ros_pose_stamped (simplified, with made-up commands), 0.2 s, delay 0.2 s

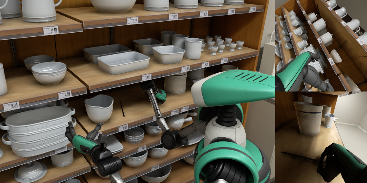R 373 -588 12, 26 -40 -88, -85 -53 -1, 0, tips 18 37 106, 19 52 108, 6 44 65, -10 41 59, -21 41 53. L 543 97 211, 25 -95 17, -97 -25 2, 96, tips 15 12 123, 21 -106 124, 4 -106 125, -13 -107 122, -28 -104 102. Camera 146 952 760, 20 -89 -40, -97 -22 1
right_pose: {position: {x: 0.3729, y: -0.5882, z: 0.0118}, orientation: {x: 0.847, y: -0.471, z: 0.218, w: 0.116}}
right_gripper: {position: 0.0000}
right_thumb: {thumb_x: 0.0176, thumb_y: 0.0370, thumb_z: 0.1057}
right_index: {index_x: 0.0192, index_y: 0.0523, index_z: 0.1078}
right_middle: {middle_x: 0.0062, middle_y: 0.0444, middle_z: 0.0654}
right_ring: {ring_x: -0.0097, ring_y: 0.0411, ring_z: 0.0585}
right_little: {little_x: -0.0215, little_y: 0.0406, little_z: 0.0531}
left_pose: {position: {x: 0.5426, y: 0.0973, z: 0.2114}, orientation: {x: 0.514, y: -0.388, z: 0.600, w: 0.475}}
left_gripper: {position: 0.0960}
left_thumb: {thumb_x: 0.0150, thumb_y: 0.0120, thumb_z: 0.1231}
left_index: {index_x: 0.0211, index_y: -0.1056, index_z: 0.1242}
left_middle: {middle_x: 0.0040, middle_y: -0.1062, middle_z: 0.1253}
left_ring: {ring_x: -0.0126, ring_y: -0.1069, ring_z: 0.1215}
left_little: {little_x: -0.0282, little_y: -0.1044, little_z: 0.1022}

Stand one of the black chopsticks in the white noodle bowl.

right_pose: {position: {x: 0.3911, y: -0.5926, z: 0.0199}, orientation: {x: 0.894, y: -0.341, z: 0.271, w: 0.108}}
right_thumb: {thumb_x: 0.0177, thumb_y: 0.0390, thumb_z: 0.1047}
right_index: {index_x: 0.0195, index_y: 0.0502, index_z: 0.1066}
right_middle: {middle_x: 0.0062, middle_y: 0.0447, middle_z: 0.0666}
right_ring: {ring_x: -0.0097, ring_y: 0.0420, ring_z: 0.0597}
right_little: {little_x: -0.0213, little_y: 0.0409, little_z: 0.0539}
left_pose: {position: {x: 0.5422, y: 0.0973, z: 0.2114}, orientation: {x: 0.514, y: -0.388, z: 0.600, w: 0.475}}
